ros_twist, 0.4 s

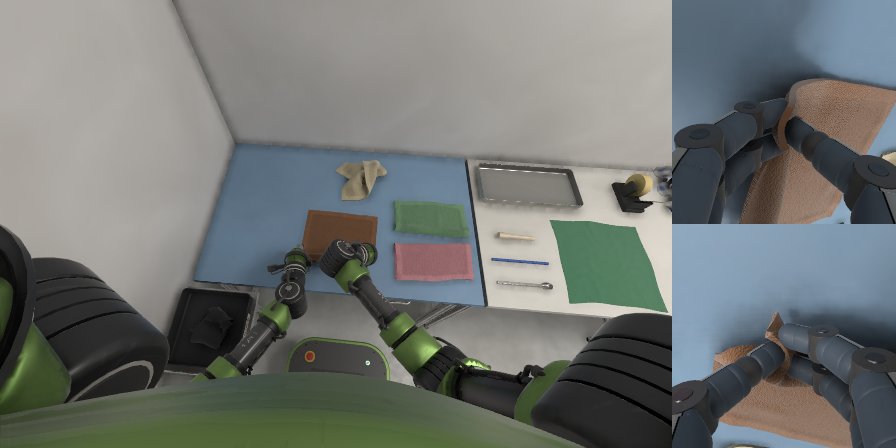R 420 -38 859, 21 0 -98, -40 91 -9, 0, tips 0 -8 144, 12 5 146, -12 7 146. L 412 144 858, 47 0 -88, 87 17 47, 0, tips 0 6 145, 12 -4 147, -12 -3 146. Base. Head 6 63. Camera 94 7 1752, 45 5 -89, 10 -99 0

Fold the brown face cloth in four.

right_twist: {linear: {x: -0.053, y: -0.001, z: -0.052}, angular: {x: 0.00, y: 0.00, z: 0.00}}
right_gripper: {position: 0.001}
right_thumb: {thumb_x: 0.000, thumb_y: 0.000, thumb_z: 0.000}
right_index: {index_x: 0.000, index_y: 0.000, index_z: 0.000}
right_middle: {middle_x: 0.000, middle_y: 0.000, middle_z: 0.000}
left_twist: {linear: {x: -0.056, y: -0.001, z: -0.046}, angular: {x: 0.00, y: -0.12, z: 0.02}}
left_gripper: {position: 0.000}
left_thumb: {thumb_x: 0.000, thumb_y: 0.000, thumb_z: 0.000}
left_index: {index_x: 0.000, index_y: 0.000, index_z: 0.000}
left_middle: {middle_x: 0.000, middle_y: 0.000, middle_z: 0.000}
cmd_vel: {linear: {x: 0.000, y: 0.000}, angular: {z: 0.000}}
head: {pan: 0.00, tilt: 0.00}
